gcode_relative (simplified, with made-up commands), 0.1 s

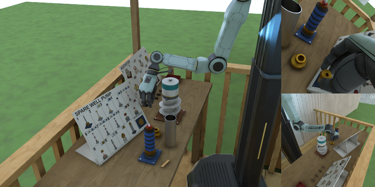R 545 114 162, 0 -1 -100, 45 89 -1, 19, tips 20 36 149, 31 73 150, 8 75 150, -14 51 68. Base. Camera 474 1443 994, 8 -86 -50, -100 -7 -4

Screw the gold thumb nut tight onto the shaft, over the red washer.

G91 G1 X-0.6 Y21.7 Z7.8 A0.0 B0.0 C0.0 S4.0
